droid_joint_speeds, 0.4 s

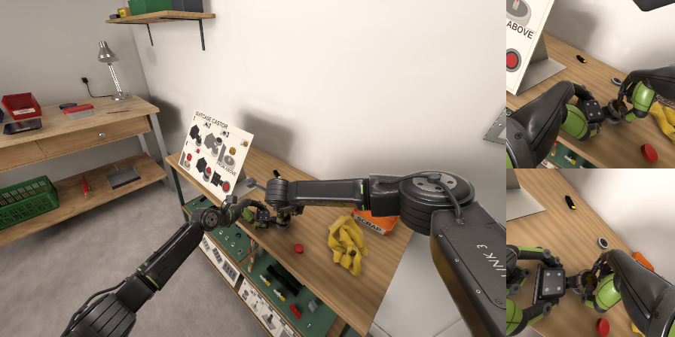R joints 90 20 -111 83 -124 78 -70, 584 -127 43, 0 1 -100, 80 -60 -1, 11, tips 17 29 106, 18 67 108, 6 43 70, -9 40 62, -21 40 56. L joints 41 13 -43 70 66 -37 31, 593 -55 32, -8 -82 -56, -99 11 -2, 45, tips 16 -17 124, 23 -77 125, 7 -77 125, -10 -43 56, -22 -41 51. Torso joints 388. Base. Camera 110 -3 576, 83 -2 -56, -3 -100 0

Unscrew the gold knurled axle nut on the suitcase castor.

[-0.21, -0.64, 0.24, -1.23, 0.53, 0.86, 0.97, 1.00, 0.001, 0.012, -0.001, 0.001, -0.012, -0.004, 0.000, 0.000, 0.006, -0.001, 0.000, 0.005, -0.001, -0.003, 0.007, 0.00, 0.00, 0.00, 0.00, 0.00, 0.00, 0.00, 0.69, 0.000, 0.000, 0.000, 0.000, 0.000, 0.000, 0.000, 0.000, 0.000, 0.000, 0.000, 0.000, 0.000, 0.000, 0.000, 0.000, 0.000, 0.000, 0.000]
